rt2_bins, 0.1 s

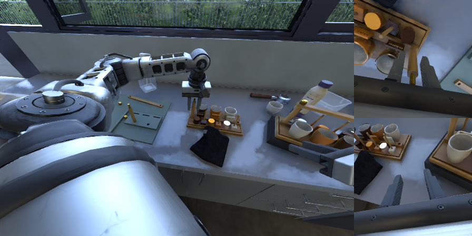R 502 -53 123, 40 71 -58, 87 -49 0, 41. L 437 321 85, 2 1 -100, -71 71 0, 30. Base. Head 48 45. Camera 95 60 439, 48 52 -71, 74 -67 0

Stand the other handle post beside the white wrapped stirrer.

0 128 128 128 128 128 128 160 128 128 134 128 128 128 186 128 128 128 128 128
